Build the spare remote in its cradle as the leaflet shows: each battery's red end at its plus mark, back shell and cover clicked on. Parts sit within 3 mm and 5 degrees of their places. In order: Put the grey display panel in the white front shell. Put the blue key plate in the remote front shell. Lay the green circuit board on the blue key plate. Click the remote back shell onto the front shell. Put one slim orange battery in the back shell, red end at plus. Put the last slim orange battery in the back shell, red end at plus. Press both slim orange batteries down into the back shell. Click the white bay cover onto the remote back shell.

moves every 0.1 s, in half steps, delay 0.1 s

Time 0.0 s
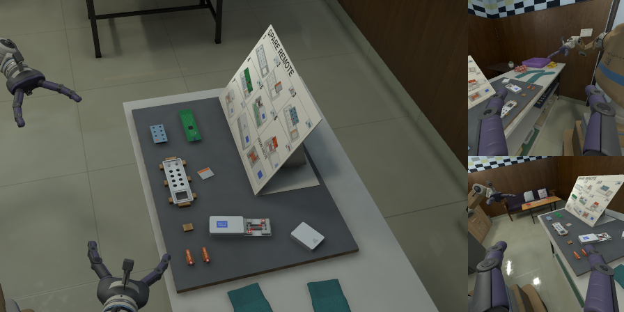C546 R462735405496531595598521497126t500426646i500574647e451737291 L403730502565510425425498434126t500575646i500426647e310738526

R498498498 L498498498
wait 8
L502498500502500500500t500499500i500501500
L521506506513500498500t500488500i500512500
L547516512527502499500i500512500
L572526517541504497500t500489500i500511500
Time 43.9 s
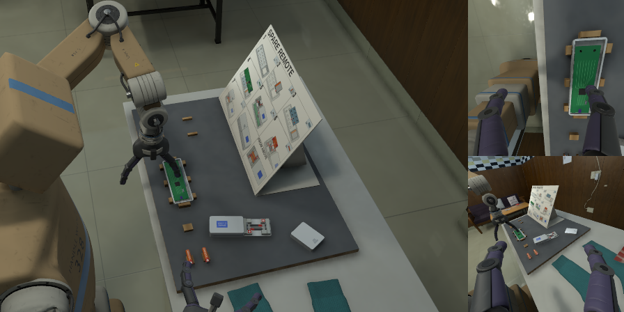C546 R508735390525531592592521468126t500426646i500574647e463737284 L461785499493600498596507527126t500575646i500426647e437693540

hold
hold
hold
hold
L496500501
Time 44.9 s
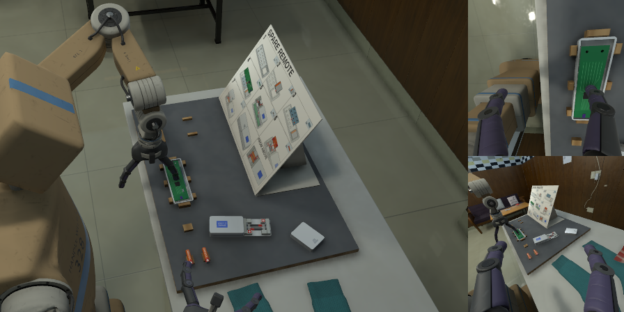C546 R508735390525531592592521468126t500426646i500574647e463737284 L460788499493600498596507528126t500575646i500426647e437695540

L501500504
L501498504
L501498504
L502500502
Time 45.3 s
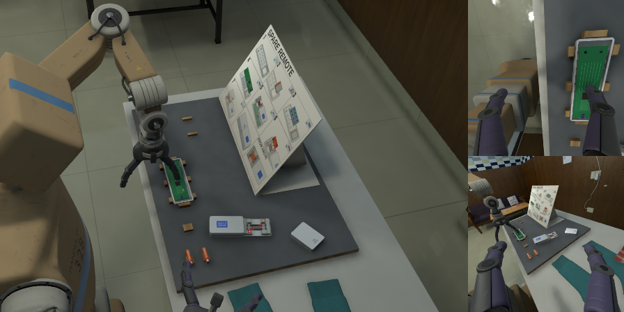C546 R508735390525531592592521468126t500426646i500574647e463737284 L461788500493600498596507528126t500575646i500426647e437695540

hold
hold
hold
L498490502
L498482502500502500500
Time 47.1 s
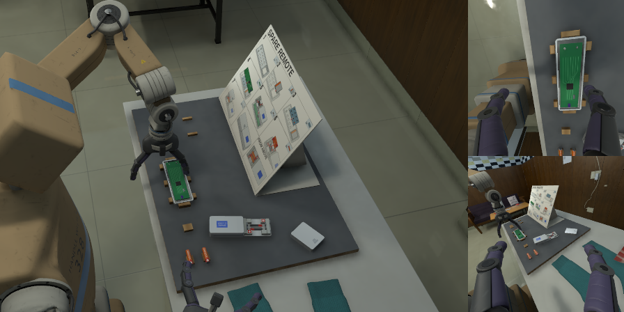C546 R508735390525531592592521468126t500426646i500574647e463737284 L468782500495600498598505519119t500568647i500433647e438692538

L554488461502558480500t500493499i500510499
L559488456504562478500t500494500i500511500e535486462
L561488456506564479500t500494500i500512500e533486463
L561488456508566477500t500494500i500512500e531488463
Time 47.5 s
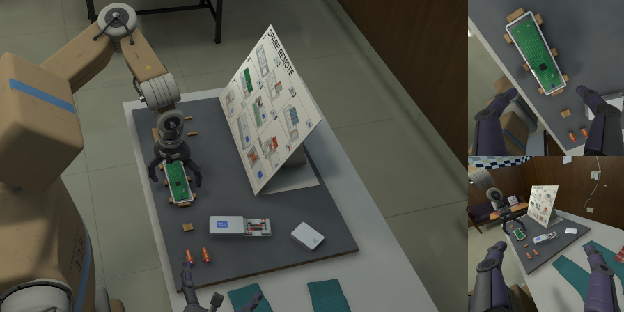C546 R508735390525531592592521468126t500426646i500574647e463737284 L480780491508600499597492478095t500558646i500446647e444690532

L558490458510564477500t500493500i500511500
L558490458512564478500t500493500i500505500
L558490458514562480500t500492500i500504500
L558490458516562479500t500492500
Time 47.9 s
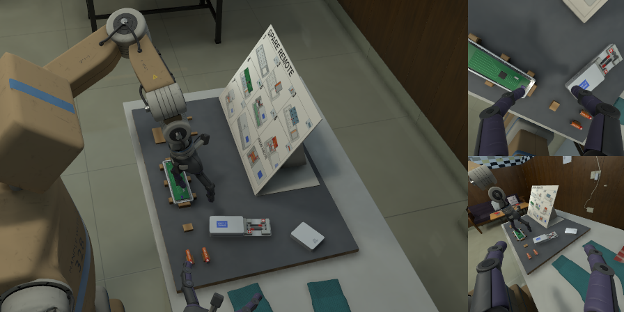C546 R508735390525531592592521468126t500426646i500574647e463737284 L494778482522598500575483436076t500550646i500457647e450688524

L558492458518560479500t500502500i500504500
L558494458522562480500t500501500i500507500
L558496460524560480500t500498500i500501500e525496452
L553498463522554480500e523498453
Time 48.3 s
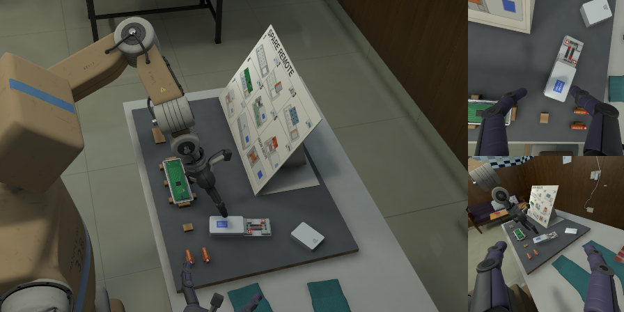C546 R508735390525531592592522468126t500426646i500574647e463737284 L507777473535594501537487408070t500547646i500461647e456687515

L547502466522548482500t500495500
L533508475517536487500
L521512485510522492500
L509508494505510495500
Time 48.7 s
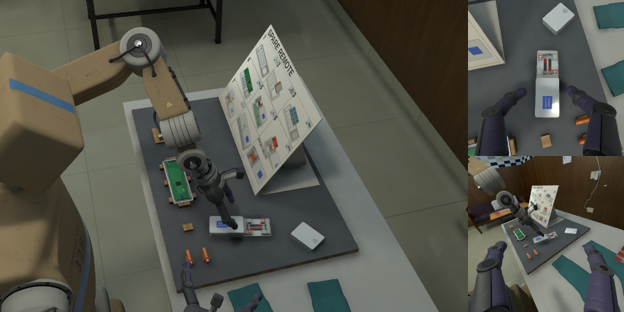C546 R508735389525531592592522468126t500426646i500574647e463737284 L516778467545589501506498400066t500542646i500460647e461687506

hold
hold
hold
hold
L506514503
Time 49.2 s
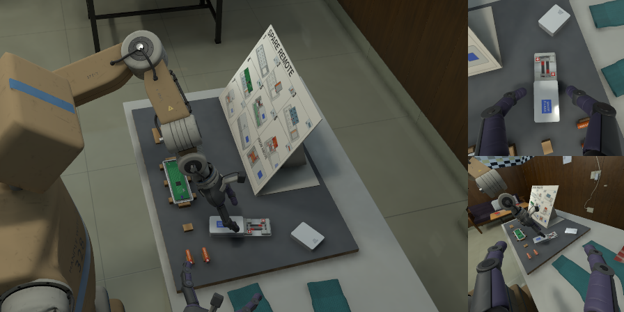C546 R508735390525531592592521468126t500426646i500574647e463737284 L517779466547588501503500400066t500542646i500460647e462688505

L512532502500502498500
L510542502
L504540501
L500532502
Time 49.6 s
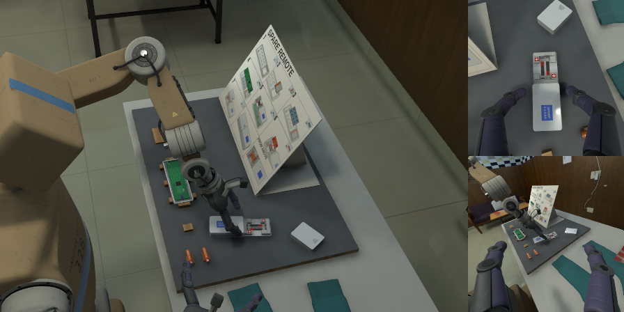C546 R508735390525531592592522468126t500426646i500574647e463737284 L519785466547588501502500400066t500542646i500460647e463693504

L496522501
L496510501
hold
L498498502
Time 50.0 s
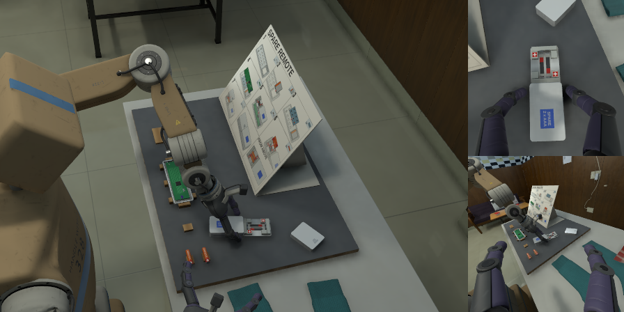C546 R508735390525531592592522468126t500426646i500574647e463737284 L519791466547588501502500400066t500542646i500460647e464697504

hold
Lt500495500i500505500
hold
Lt500495500i500505500
Lt500495500i500505500
